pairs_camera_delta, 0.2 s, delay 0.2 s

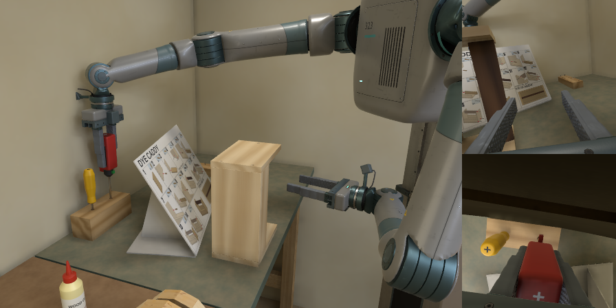R -381 21 1073, -2 95 30, 34 -28 90, 42. L 203 90 1064, -81 -17 55, 58 -24 78, 76. Base. Camera 538, 0 -95 -30

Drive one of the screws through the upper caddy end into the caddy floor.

R: position x=+1 y=-48 z=-16 rotation rx=-0.2 ry=+0.1 rz=-0.2 grip=-10 | L: position x=+0 y=+0 z=+0 | base forward=+0 left=+0 turn_left=+0.0
